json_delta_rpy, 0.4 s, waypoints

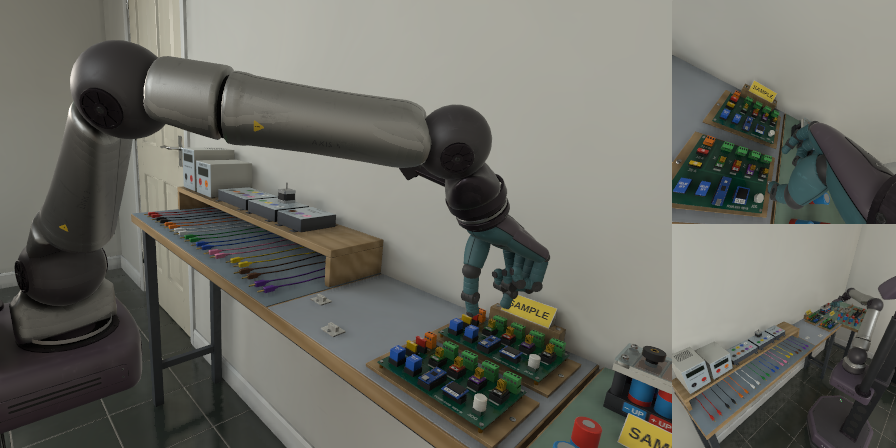R 469 -486 153, 0 0 -100, 97 -25 0, 29, tips 15 17 124, 16 77 125, 7 43 74, -10 40 66, -21 39 60. Base. Camera -24 -720 375, 65 72 -24, 75 -66 6

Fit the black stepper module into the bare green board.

{"done": true}
